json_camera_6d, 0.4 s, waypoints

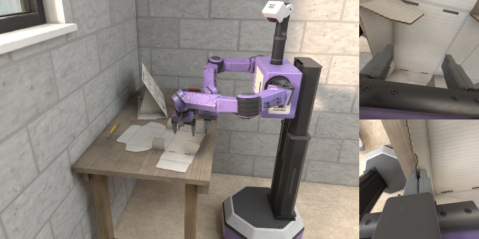R 146 61 1585, -5 95 31, -96 -13 24, 6. L 25 62 1506, 8 75 66, -96 -13 26, 88. Base. Camera 801, 0 -90 -43
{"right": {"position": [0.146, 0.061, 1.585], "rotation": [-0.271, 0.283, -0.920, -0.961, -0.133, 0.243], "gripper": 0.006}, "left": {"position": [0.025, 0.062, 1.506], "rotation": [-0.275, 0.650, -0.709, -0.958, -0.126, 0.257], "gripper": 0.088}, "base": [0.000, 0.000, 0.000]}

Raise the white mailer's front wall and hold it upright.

{"right": {"position": [0.146, 0.066, 1.587], "rotation": [-0.286, 0.284, -0.915, -0.957, -0.125, 0.261], "gripper": 0.000}, "left": {"position": [-0.075, 0.081, 1.487], "rotation": [-0.277, 0.427, -0.861, -0.961, -0.119, 0.250], "gripper": 0.088}, "base": [0.000, 0.000, 0.001]}
